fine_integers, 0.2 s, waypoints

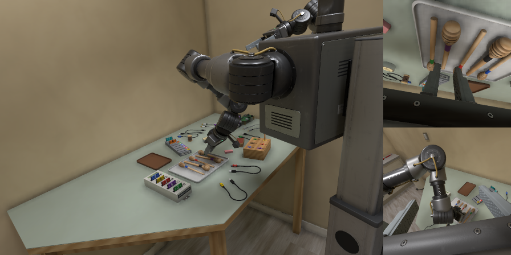R 395 -45 505, 33 88 -35, 93 -36 -4, 110. L 489 161 61, 57 20 -80, -33 94 0, 24. Base. Camera -371 644 543, 85 -40 -34, -46 -88 -11
39471,-4546,50538,-17870,-11793,-12018,11000,48899,16117,6132,-4227,24667,1413,2364,0,0,0

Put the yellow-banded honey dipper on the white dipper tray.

39439,-4587,50547,-17867,-11794,-12023,11000,48551,15171,7529,-5354,24563,553,2364,0,2,1
